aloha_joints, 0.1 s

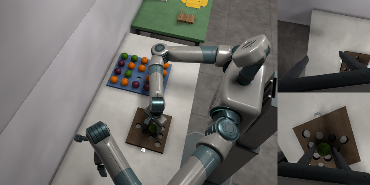R joints 81 -5 -97 107 79 -87 46, 387 157 841, 0 0 -100, 92 -39 0, 67. L joints 104 75 -85 106 -82 106 -124, 502 505 1073, 0 0 -100, 41 -91 0, 128. Torso joints 685. Camera 244 782 2079, 21 -54 -81, -92 -40 2
[1.809, 1.309, -1.489, 1.845, -1.425, 1.853, -2.157, 1.00, 1.405, -0.095, -1.696, 1.866, 1.380, -1.514, 0.811, 0.52, 0.685]

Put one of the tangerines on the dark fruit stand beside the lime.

[1.809, 1.309, -1.488, 1.845, -1.425, 1.854, -2.156, 1.00, 1.453, -0.057, -1.646, 1.918, 1.436, -1.546, 0.816, 0.52, 0.685]
